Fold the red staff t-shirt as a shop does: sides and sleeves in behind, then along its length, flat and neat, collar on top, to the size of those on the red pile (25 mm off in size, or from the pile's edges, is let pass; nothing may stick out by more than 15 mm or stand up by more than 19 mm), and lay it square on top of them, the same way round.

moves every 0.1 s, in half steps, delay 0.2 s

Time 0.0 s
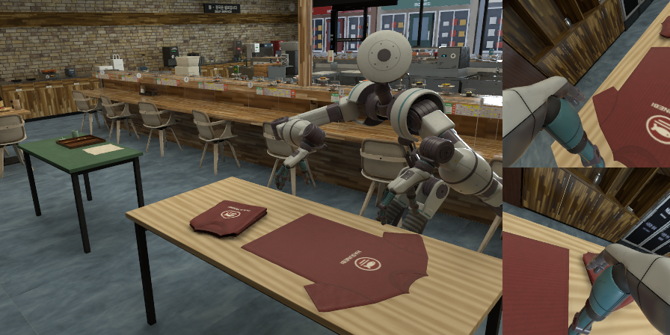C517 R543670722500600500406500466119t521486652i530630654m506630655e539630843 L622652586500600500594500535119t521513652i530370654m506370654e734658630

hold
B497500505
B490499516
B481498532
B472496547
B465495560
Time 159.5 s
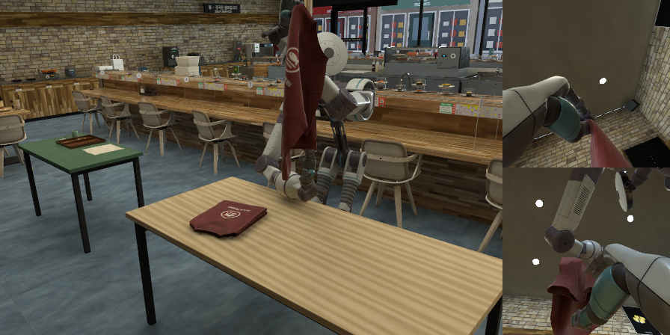C517 R562646740470445422520417552090t522503653i530613654m506613654e518695869 L550471720541500409500600500000t520453653i530436655m508445651e600580735

R520468451493508504500
R517466456493508504500
R509462458 L500500500
R503456460497502502500
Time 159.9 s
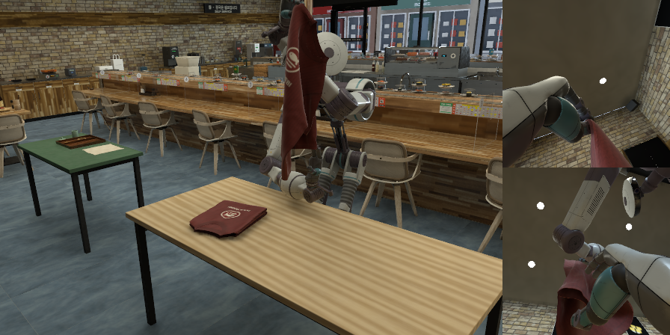C517 R566639730467439428525421556090t522503653i530613654m506613654e524692856 L551471720541500409500600500000t520453653i530436655m508445651e600580735

R495452463
R488450463498502501500e495476463
R484452468e491476465
R484458475498500501500
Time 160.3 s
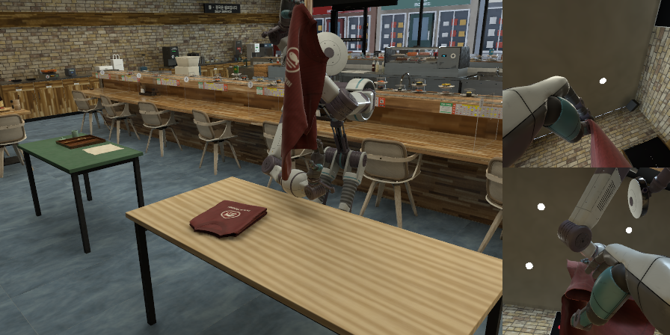C517 R566629721467437430527422557090t522503653i530613654m506613654e525688847 L551471720541500409500600500000t520453653i530436655m508445651e600580735

R485468484498500501500
R488476489
R494488494
hold
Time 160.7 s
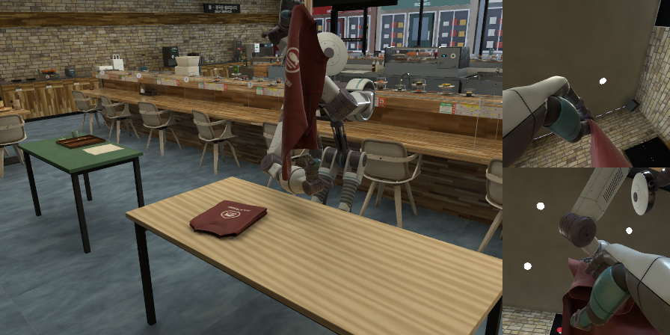C517 R562621717467436431528423558090t522503653i530613654m506613654e524685843 L551471720541500409500600500000t520453653i530436655m508445651e600580735

hold
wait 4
R499496498t500504500i500496500m500496500
R497490495t500505500i500495500m500495500
R497488495t500505500i500495500m500495500
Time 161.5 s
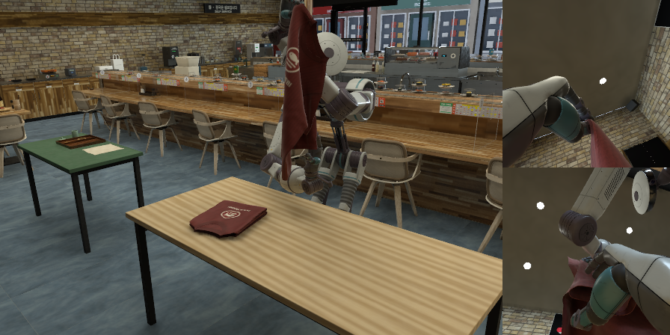C517 R562621717467436431528423558089t522503653i530612654m506612654e524684842 L551471720541500409500600500000t520453653i530436655m508445651e600580735

R498490494t500505500i500494500m500495500
R498490494t500504500i500495500m500495500
R498490494t500504500i500495500m500495500
Rt499504500i500495500m500495500
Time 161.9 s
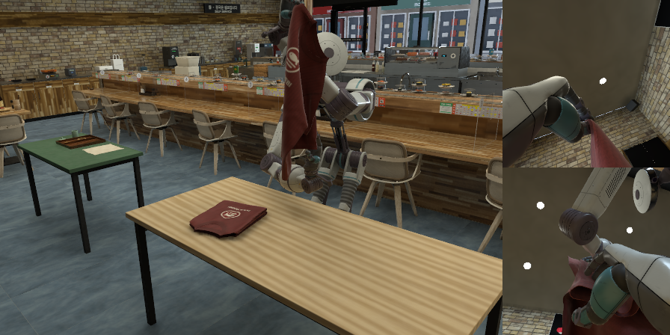C517 R562619715467436431528423558075t522510653i530605654m506605654e524684841 L551471720541500409500600500000t520453653i530436655m508445651e600580735

Rt499504500i500495500m500495500
Rt500504500i500495500m500495500
Rt500504500i500495500m500495500
Rt500504500i500495500m500495500
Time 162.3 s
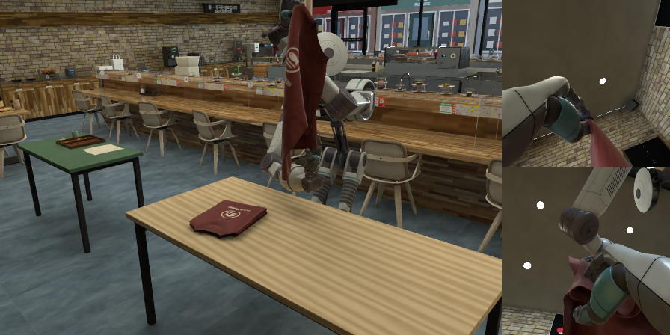C517 R562618715467436431528423558063t521515653i530598654m506598654e524683841 L551471720541500409500600500000t520453653i530436655m508445651e600580735

Rt500504500i500495500m500495500
Rt500504500i500495500m500495500
Rt500504500i500495500m500495500
Rt500504500i500495500m500495500
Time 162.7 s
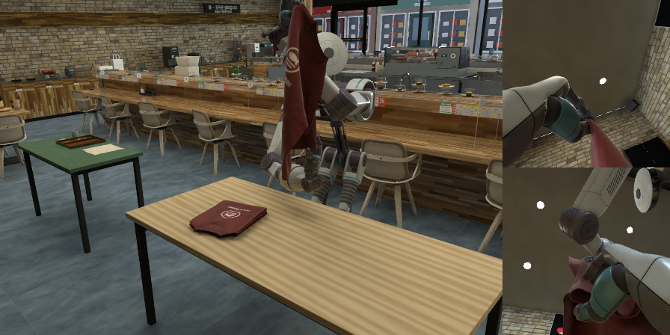C517 R562618715467436431528423558053t521519653i530592654m506593654e524683841 L551471720541500409500600500000t520453653i530436655m508445651e600580735

Rt500504500i500495500m500495500
Rt500505500i500495500m500495500
Rt500505500i500495500m500495500
Rt500505500i500495500m500495500
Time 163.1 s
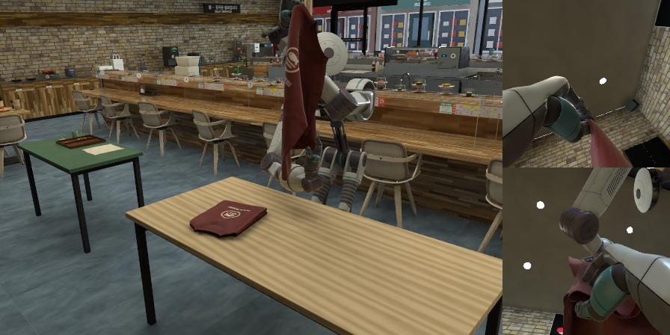C517 R562618715467436431528423558040t521525653i530585655m506586654e524683841 L551471720541500409500600500000t520453653i530436655m508445651e600580735

Rt500505500i500495500m500495500
Rt500505500i500495500m500495500
Rt500505500i500495500m500495500
Rt500505500i500495500m500495500
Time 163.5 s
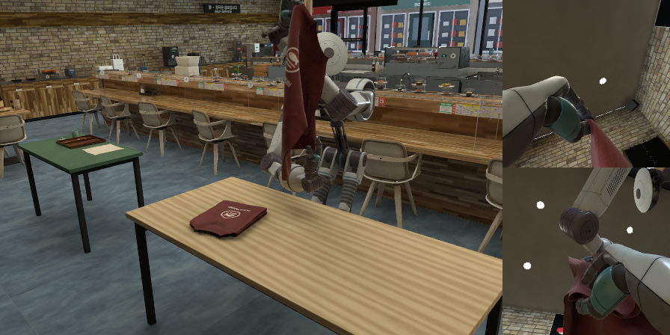C517 R562618715467436431528423558028t522531653i530579655m506579655e524683841 L551471720541500409500600500000t520453653i530436655m508445651e600580735

Rt500505500i500495500m500495500
Rt500505500i500495500m500495500
Rt500505500i500495500m500495500
Rt500505500i500495500m500495500
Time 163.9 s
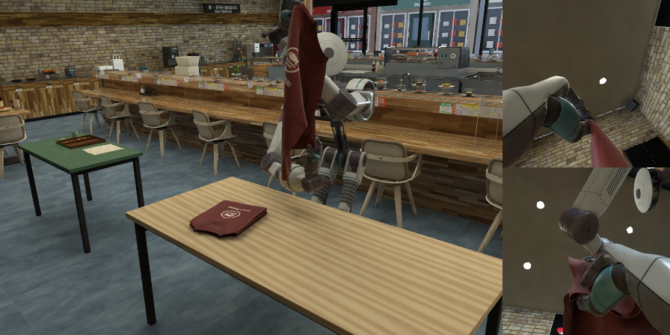C517 R562618715467436431528423558016t522537653i530573655m506573655e524683841 L551471720541500409500600500000t520453653i530436655m508445651e600580735

Rt499505500i500495500m500495500
Rt499505500i500494500m500494500
Rt500506500i500494500m500494500
Rt500506500i500494500m500494500
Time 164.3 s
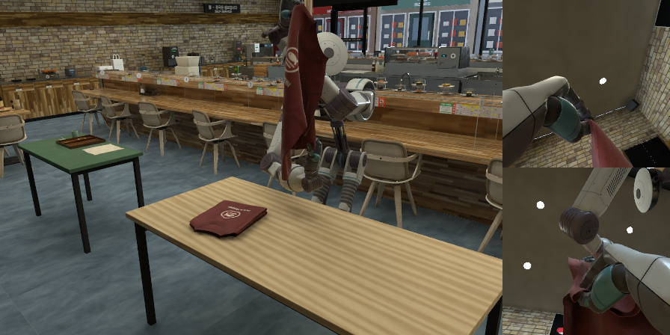C517 R562618715467436431528423558005t521542653i530567655m506567655e524683841 L551471720541500409500600500000t520453653i530436655m508445651e600580735

Rt500506500i500495499m500495500
Rt500507499m500496499
Rt501510497i500492498m500496498
Rt502524491i499483493m501491495
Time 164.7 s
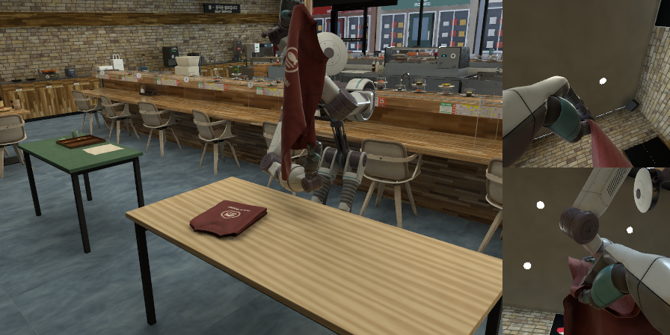C517 R562618715467436431528423558000t521545655i530564655m506563656e524683841 L551471720541500409500600500000t520453653i530436655m508445651e600580735

Rt504536484i498475488m501487493
Rt505539482i498472487m501487493
hold
Rm503491495
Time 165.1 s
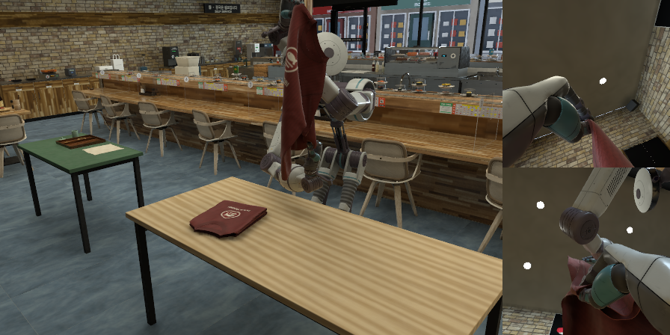C517 R562618715467436431528423558000t522547654i530563655m504557653e524683841 L551471720541500409500600500000t520453653i530436655m508445651e600580735

hold
Rm501491494
R501498504 L500500500
R501498509502498499500 L500502500
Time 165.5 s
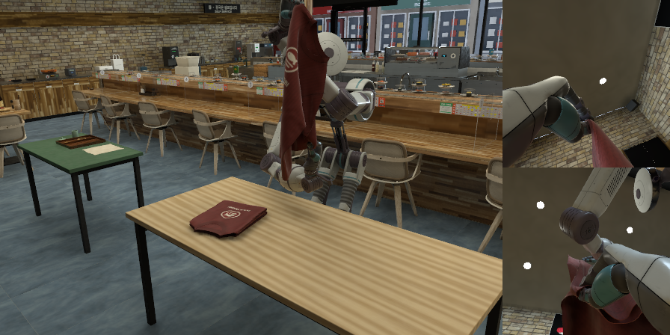C517 R562618715467436431528423558000t522547654i530563655m508558654e524683841 L551471720541500409500600500000t520453653i530436655m508445651e600580735

R500498514 L500504500
R499498520503496498500 L502504499500502500500
R498496525503496498500e480506525 L501506497
R497494528504494499500 L503508498500502500500
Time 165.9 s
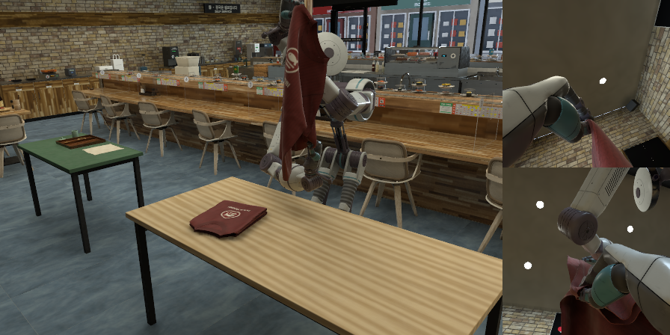C517 R562617718468437429526422557000t522547654i530563655m504557653e522685844 L551472720541500409500600500000t520453653i530436655m508445651e600581735

R494492535506492498500 L503510498500502500500
R493492540508492497500 L503512498500504500500
R491492544508492497500 L504514495
R489490545505492497500 L506516494501502502500
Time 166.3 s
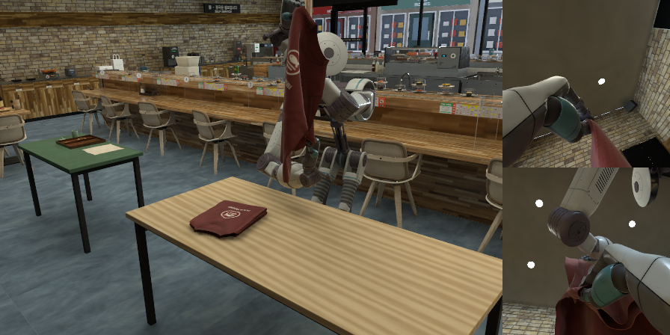C517 R561616725470442424522419554000t522547654i530563655m504557653e517687851 L551474719539500408500600500000t520453653i530436655m508445651e602584734

R486490545505492497500 L506518494501502502500
R485490546506492498500e467504548 L504518495500504500500
R486490548506492498500e465502549 L504518495
R483490547508492497500e468500550 L506518494500502500500
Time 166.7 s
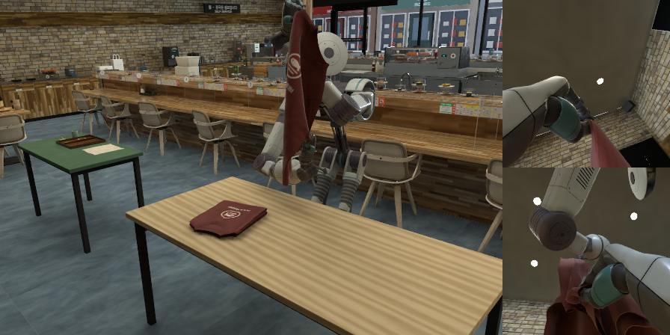C517 R558614734474446420517416551000t522547654i530563655m504557653e512689862 L552478718537500407500600500000t520453653i530436655m508445651e603587733

R480490546508490497500e466500553 L506520494500504500500
R477488549508488497500e461496557 L506520494501504502500e516516492
R472488549511486498500e454490561 L506522494501504502500
R465486549511486498500e449482564 L508522495501504502500
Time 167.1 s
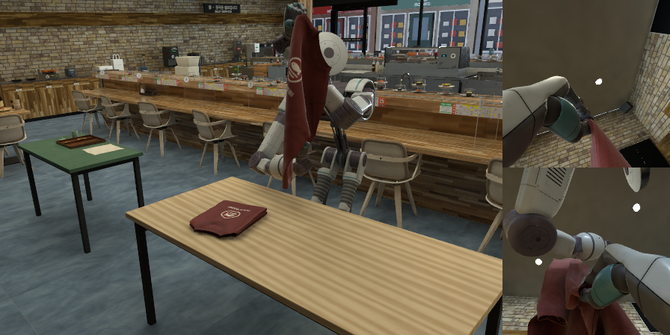C517 R554612744479452415512412546000t522547654i530563655m504557653e504689873 L553482716534500406500600500000t520453653i530436655m508445651e606591731

R456488550511486498500e445476569 L510526493503506501500
R451488549511486498500 L510524493
R447488547512486500500 L509526492503504501500
R443486544512486500500 L511528491503504501500
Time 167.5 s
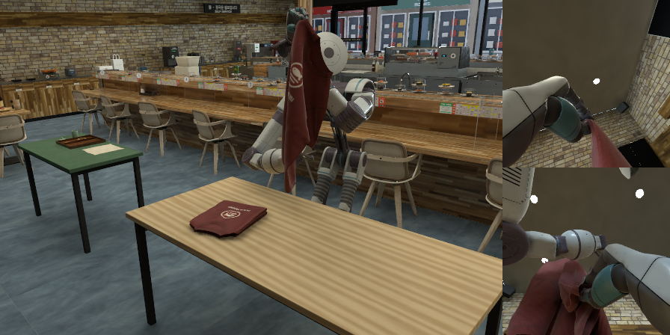C517 R546610754488460409506408539000t522547654i530563655m504557653e493684888 L555487715531501405499600501000t520453653i530436655m508445651e609596730

R440484544511486498500e437448575 L512530492501504502500
R440484544511486498500 L512530492501504502500
R439482542511486498500 L512532492503504501500
R439482542511486498500 L512534492503504501500
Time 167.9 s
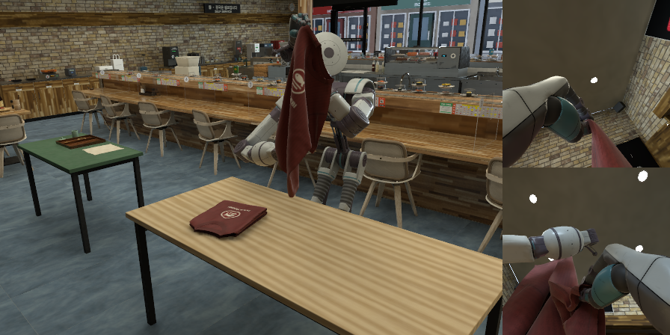C517 R534607764497469405502405531000t522547654i530563655m504557653e480674904 L557494713527503404499600502000t520453653i530436655m508445651e613602729

R440480539512486500500e446424575 L512536492503504501500e526528493
R439480538513486501500 L513536491503504501500
R436476537511486502500 L515540490503504501500
R431476538511486502500 L517544489503506501500
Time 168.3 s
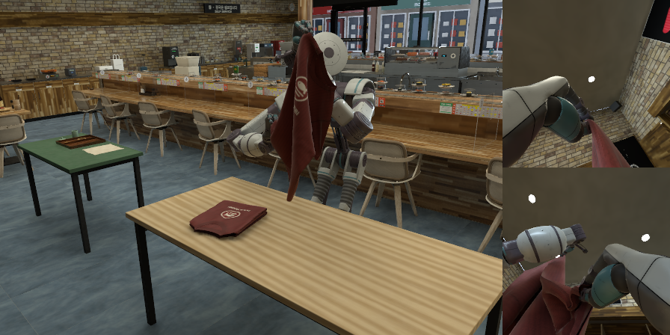C517 R520603773509479403498402521000t522547654i530563655m504557653e469658920 L560503711524505403499600504000t520453653i530436655m508445651e618608728

R428474535511486502500 L517546489504506502500
R425472535511486502500 L517548489506504501500e529536498
R425470532511486502500e475404561 L516550492504504499500e535534499
R426470529513486501500 L516550492503504501500e536538500
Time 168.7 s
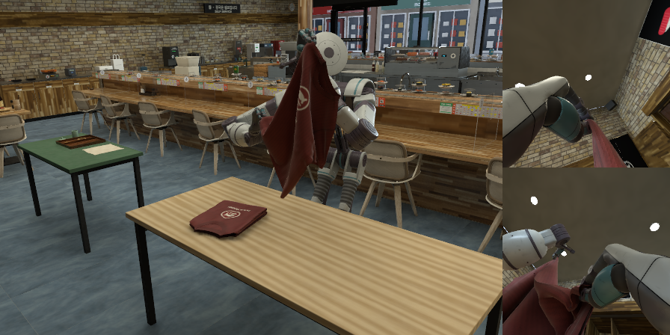C517 R506599780519486403498401514000t522547654i530563655m504557653e462639935 L563512709520507402499600507000t520453653i530436655m508445651e624616728

R426468526513486501500 L518550491504504502500e533540503
R430470524513486501500 L516552492504504502500e531540504
R435466521511486502500 L513552494504504502500e531538504
R440464518511486502500 L511552495504504499500
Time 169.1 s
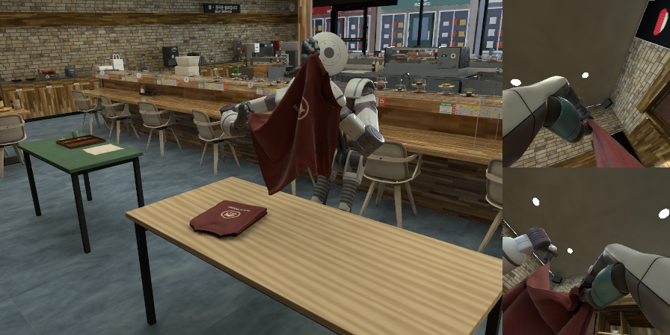C517 R490592787530497405499400503000t522547654i530563655m504557653e459621946 L566524707516509402498600509000t520453653i530436655m508445651e632625728

R442464514509488503500 L509550496504504499500
R445464514508492502500 L511550498504504499500
R447462513508492502500 L509552499503504501500
R450460511507492503500 L509552499503504501500e534534509
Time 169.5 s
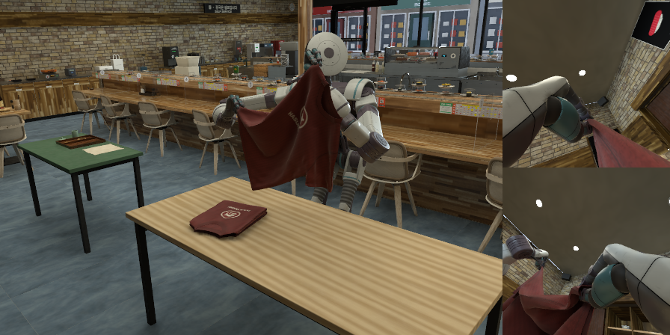C517 R478584790538504408501400496000t522547654i530563655m504557653e459612950 L568535706512512401499599512000t520453653i530436655m508445651e638633730

R452458510507492503500 L509552499504504502500e536530508
R452456510507494503500 L511554498506504501500
R453454509508494505500 L508556497504504499500
R457454507508492505500 L507554500504504499500
